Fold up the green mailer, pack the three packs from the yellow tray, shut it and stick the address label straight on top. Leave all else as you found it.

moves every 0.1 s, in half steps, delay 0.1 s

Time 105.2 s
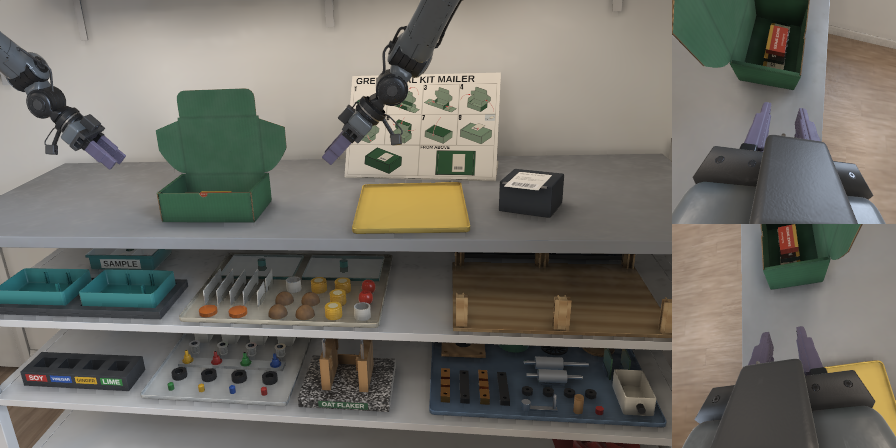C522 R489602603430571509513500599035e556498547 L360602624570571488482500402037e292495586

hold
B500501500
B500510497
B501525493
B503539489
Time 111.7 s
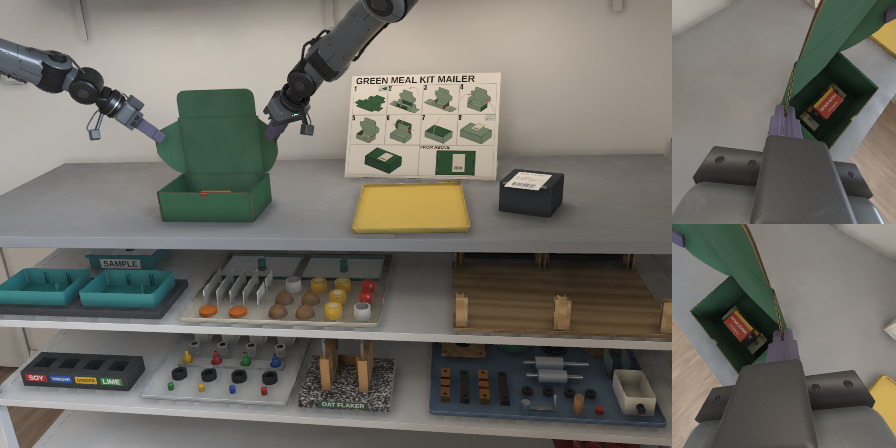C522 R454594631452571552573499568002e524510538 L383594644563571531544500410003e282511585

R486502493499536502500 L508500488501464498500e514518460
R485502495499536502500 L510500489500464500500
R485500495500536500500 L511500491500466500500
R485500495500534500500 L511500491501466498500
R485500495500534500500e450528474 L511500491501464498500
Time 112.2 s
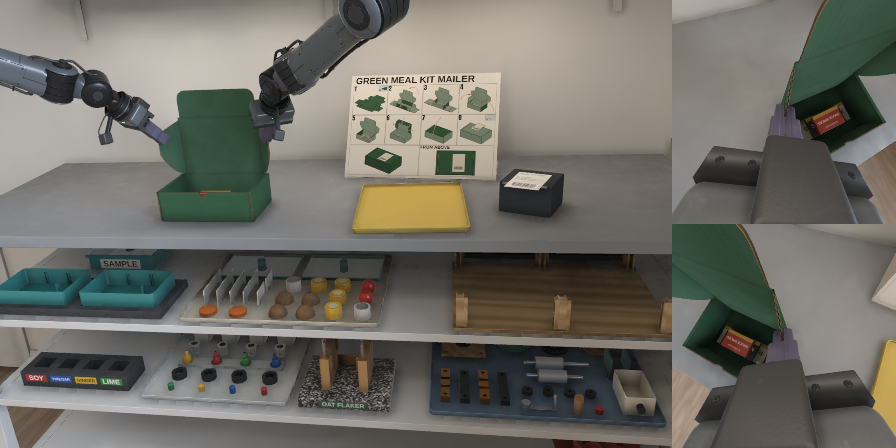C522 R450594629475571566593500536002e514515528 L386594641548571552574500432003e287517573

R486500497502536501500e442530478 L515500493500464500500
R485500499502536501500 L515500493500464500500
R484500499500536500500 L513500494501464498500
R484500499500536500500 L515500494501464498500
R485502501500536500500 L514500496500464500500
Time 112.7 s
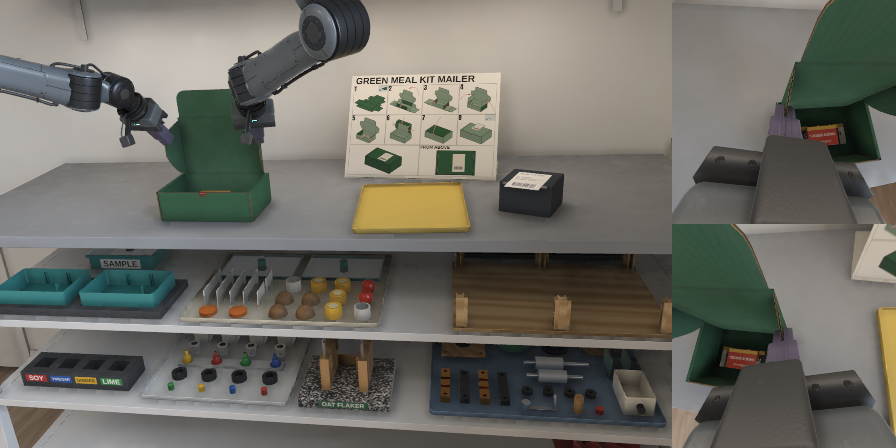C522 R447594628499571571600500502002e497524521 L389594639527571565592500462003e301526561

R486500504500536500500 L516500497500464500500
R484500503500536500500 L513500498500464500500
R490500503500518500528 L507500498500482500527
R502500501500488500500 L497500501500510500500
R513500500500470500500 L490500503500530500500
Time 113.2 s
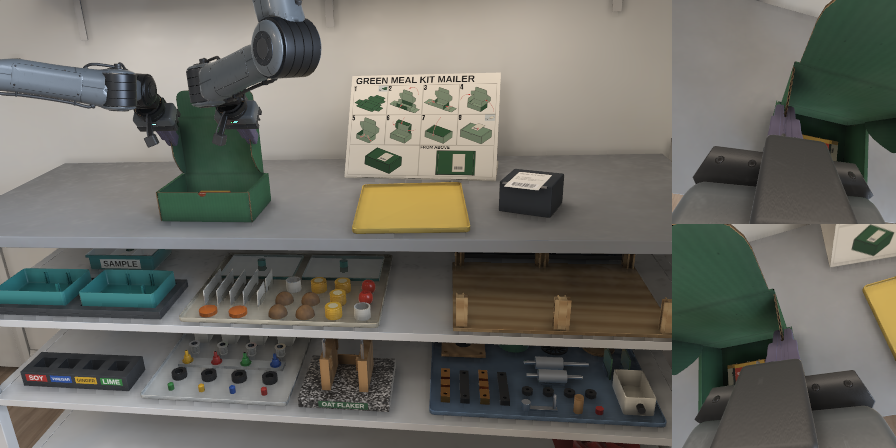C522 R444594628516571569598500478002e477531521 L392594638511571570599500485003e320532554

R515500499500464500500 L488500504500536500500
R513500500500462500500 L485500506500536500500e417472539
R513500500499462502500 L487500506501538498500
R516492495499464502500 L483492501501538498500
R520480484500464500500 L476478490500536500500
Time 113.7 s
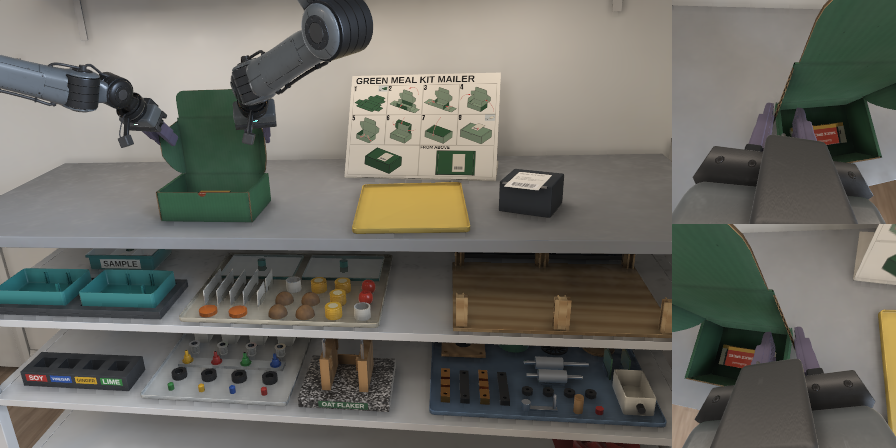C522 R448594628492571570599500512030e499524522 L388594639533571563588500453030e300526562

R524470474500462500500e595436511 L470470483500536500500
R529466472499462502500e595428518 L465466486500538500500
R530470485499464502534e583434524 L467472497500538500534
R528484503502464501500e562448534 L473484512498536499500
R528492516502464501500 L480492523498536499500
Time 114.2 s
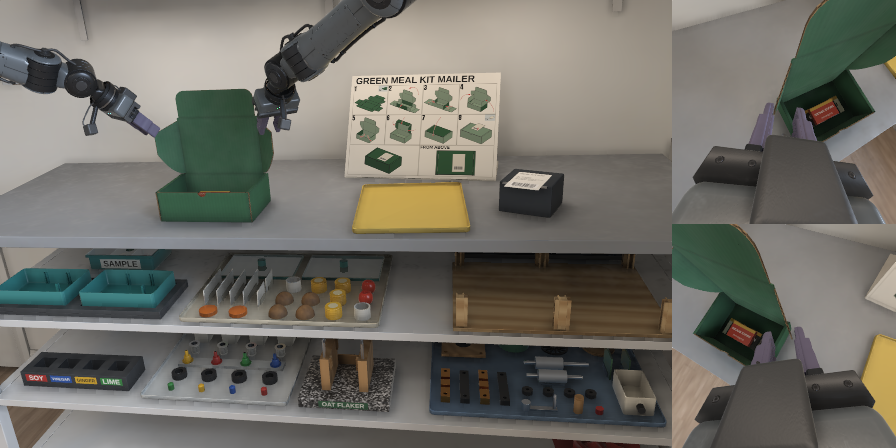C522 R455586623468571563589500545030e522507525 L380586637552571548567501426030e279510573

R528494518500464500500 L480494527501536498500
R526496515500464500500 L480496527501536498500
R524500517500464500500 L483500526500536500500
R518506521498464499500 L491506526499536502500
R511514523498464499500 L500514525500536500500
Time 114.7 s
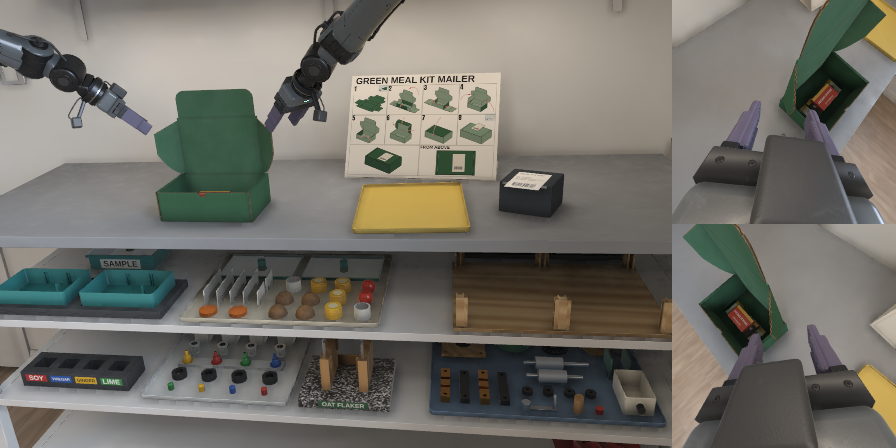C522 R462586627449571549569499572064e532499536 L375586644565571527538501408064e274501586

R506518525499464502500 L502518526498536499500
R504520525499464502500 L504520525498536499500
R504522527500464500500 L505520527500536500500
R504522525500464500500 L507522523500536500500
R504522525498464499500 L504522525499536502500
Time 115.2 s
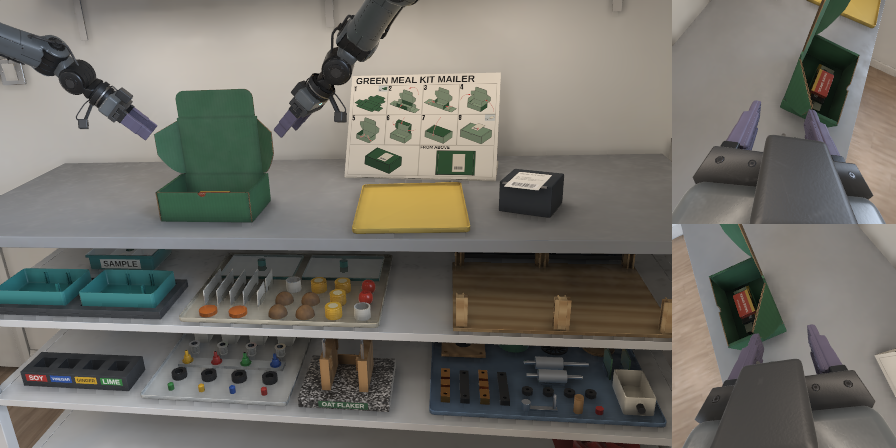C522 R463591634435570529540500592064e530504551 L376591651571570503505500400064e280505599

R504522525499464497500 L504522527499536502500
R504514520500472500500 L504516520500528500500
R503506510 L501506509
hold
R499502497
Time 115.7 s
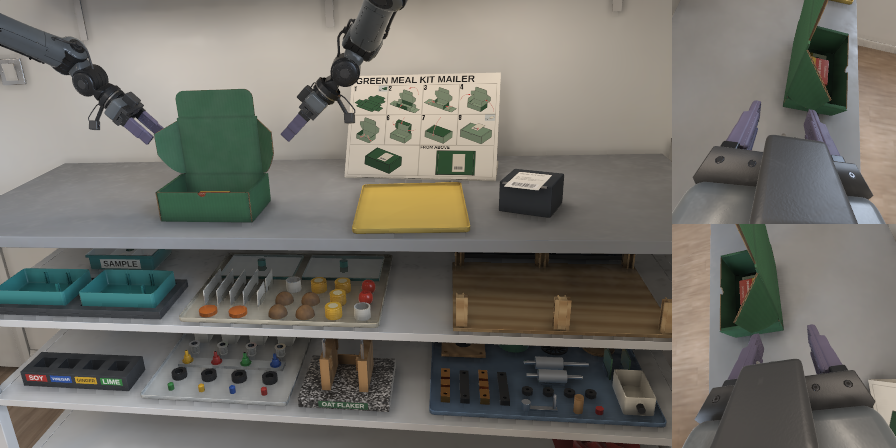C522 R465595639430570513519500598064e525507567 L377595655570570487482500402064e291507612

R499500502501500498500
hold
hold
R478500501 L518500498500502500500
R458500500500502500500 L534500495500504500500
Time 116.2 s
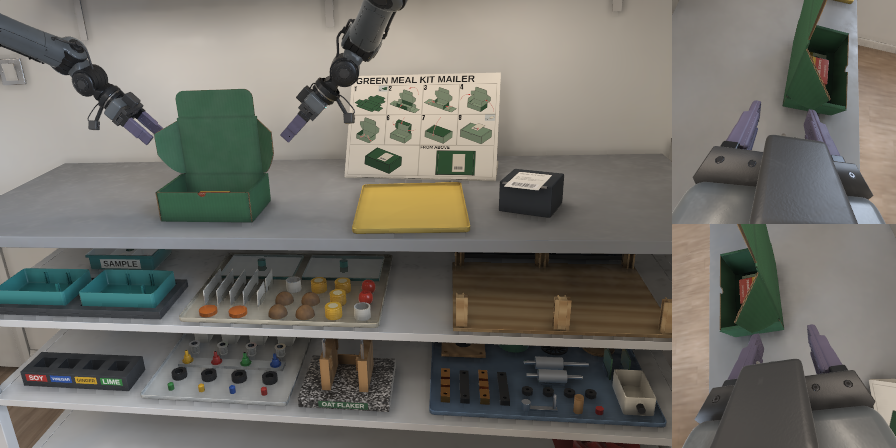C522 R464595639431571513518500598064e525507567 L376595655570571487482500402064e291507612

R451500496 L539500486
R455500491 L537500477
R455500489 L538500475
R458500494500500500496 L539500479500500500496
R460500501 L539500486
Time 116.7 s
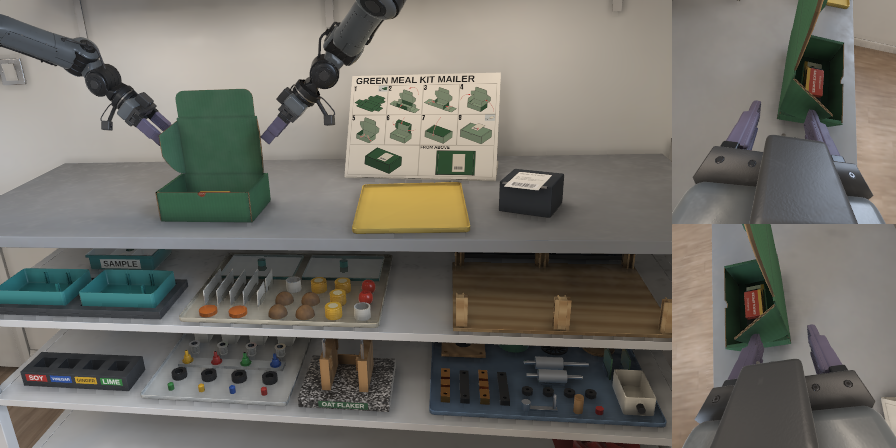C522 R451595637431571514519500598064e522510566 L387595650569571486480500402064e294510612

R462500506500502500479 L537500491500500500480
R466498507 L534500495
R470498507499500502468 L531498496500500500460
R476500509 L526498498
R477500507502500501483 L522498499501498498477
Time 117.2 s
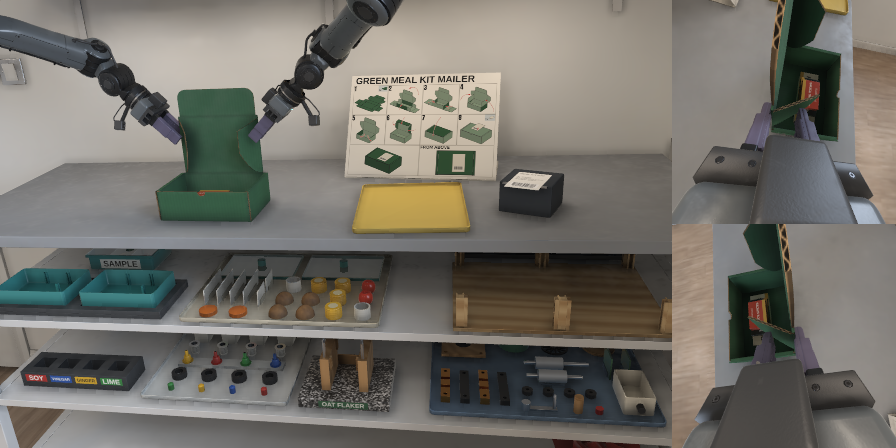C522 R443595639431571513520500598025e519513568 L396595648569571486480500402029e298513612

R482500504 L520500498
R484500503 L514502496500500500500
hold
hold
hold
R496500501500500500493 L502500501502500501493
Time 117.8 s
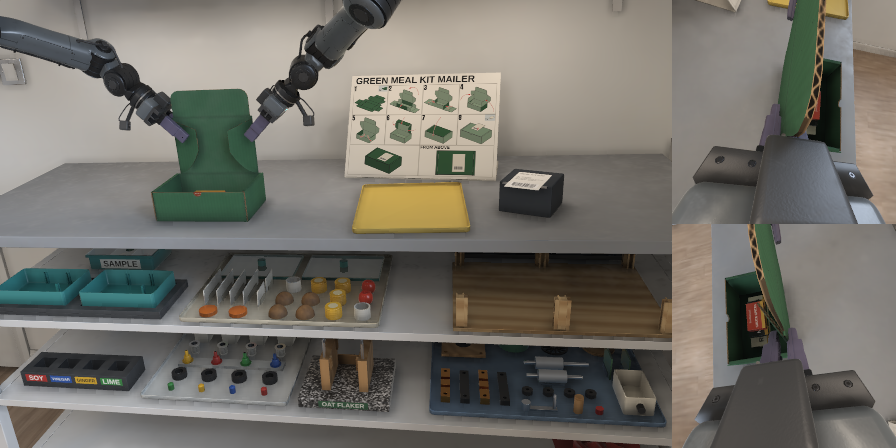C522 R440595640431571514520500598014e517514569 L399595648570570486480500402013e300514613

R496500501500500500493 L502500501502500501493
R496500501500500500493 L502500501499500502493
hold
L504500501501500503495
L503500503501498503495
L503500503501496503495
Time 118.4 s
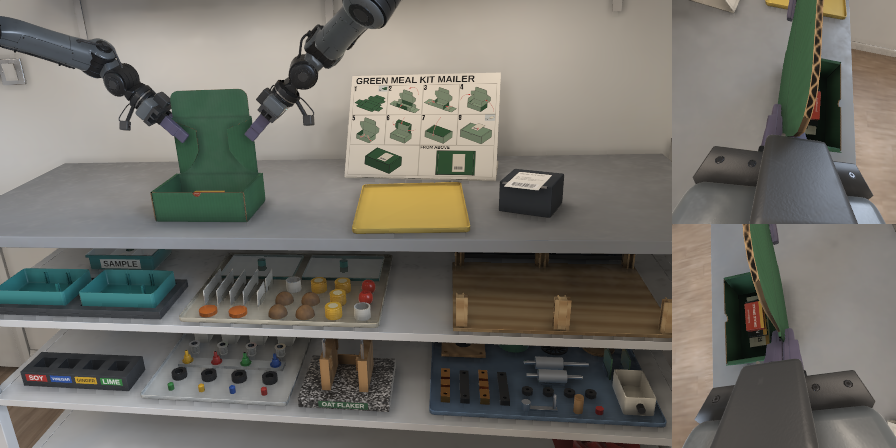C522 R440595640431571514520500598005e517514569 L399595648570570485479500402010e301514613

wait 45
R496500499499500502519 L503502503502496501514
hold
hold
R496500499
hold
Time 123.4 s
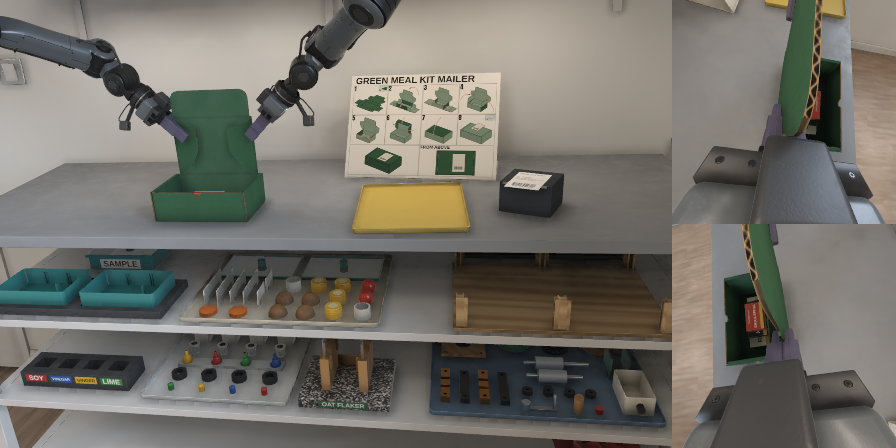C522 R440595640431571514520500598005e517514569 L399595647570570485479500402010e301514613

hold
hold
hold
R500500500500500500497
R500500500500500500490
R500500500500500500497 L500500500499500502500
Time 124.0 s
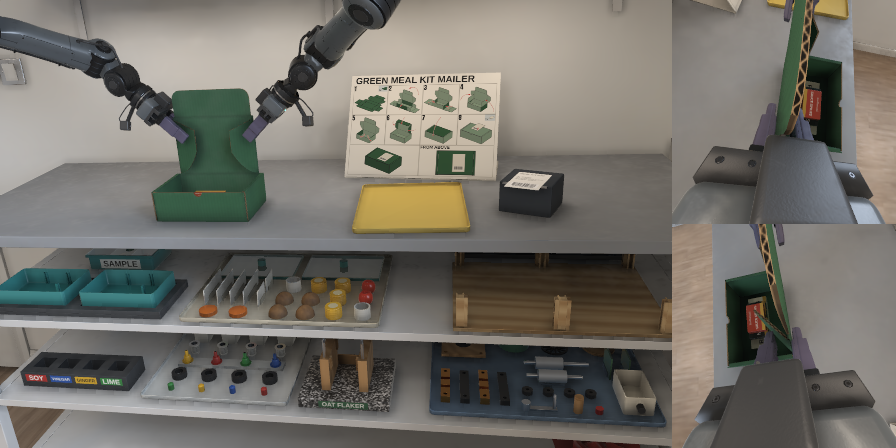C522 R439595640430571514520500598024e517514569 L399595648570570486480500402024e300514612

hold
R499500496500500500523 L487500500500500500514
R499500485 L462500493
R507502479 L446500492
R525502481 L446500496
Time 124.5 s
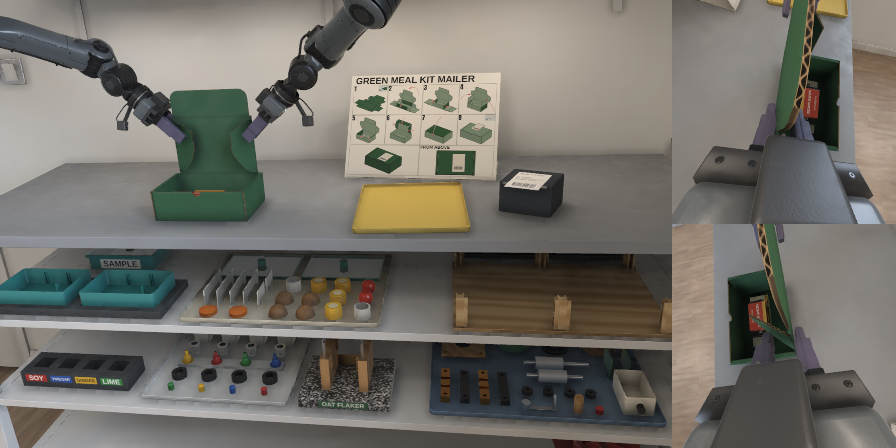C522 R439595638430571514519500598038e517514568 L396595647570570486480500402024e298513611

R542500487 L453500503
R550500490 L453500507
R538504488499500497462 L461506489504498506482
R518510485498500493500 L476516454513496519500
R505514480499500491500 L485524425518496527500
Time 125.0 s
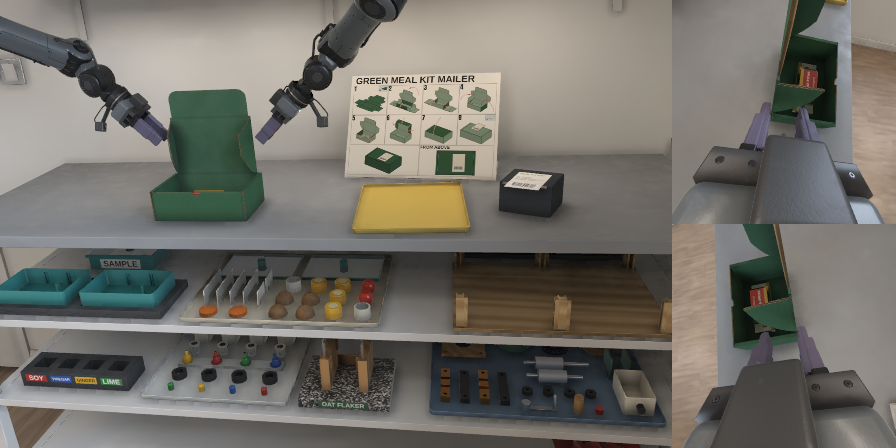C522 R449595635431571514520500598038e522511564 L383595647568572487481501402038e290509608

R501516479499500491500 L489524420520496528500
R501514484499500491500 L495520427520496528500
R501514484497500490500 L505514436520496528500
R500516481497500490500 L524506449520496528500
R498516482499500491500 L544496464522494529500e534534493
